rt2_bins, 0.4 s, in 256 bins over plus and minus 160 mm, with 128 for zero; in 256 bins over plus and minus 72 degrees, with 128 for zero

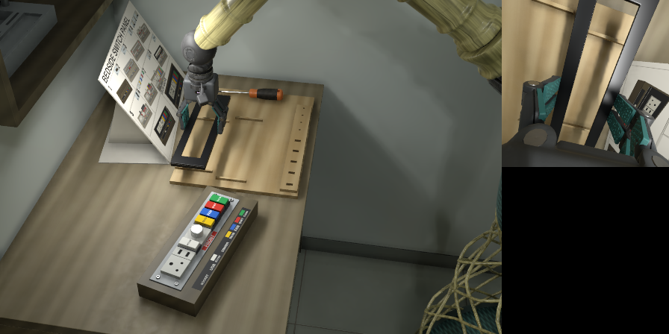R 679 -642 863, 0 0 -100, 85 -52 0, 87. Base. Camera 1052 649 1868, -28 -70 -65, -93 36 0

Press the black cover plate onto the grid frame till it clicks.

0 149 186 148 129 128 123 78 128 128 128
